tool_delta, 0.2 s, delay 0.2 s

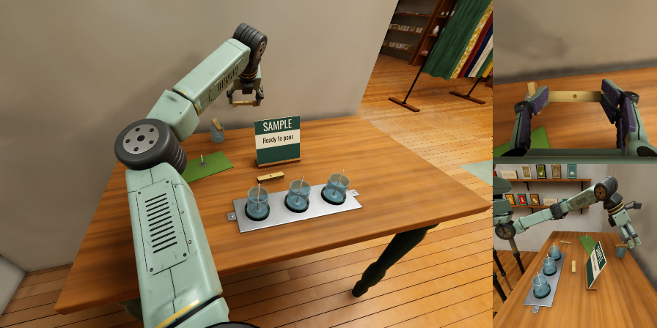R -7 281 723, -6 81 58, 99 0 11, 87. Base. Camera 1289, 0 63 78, 100 0 0

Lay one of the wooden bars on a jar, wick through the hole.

R434499426503499497494 B500500500
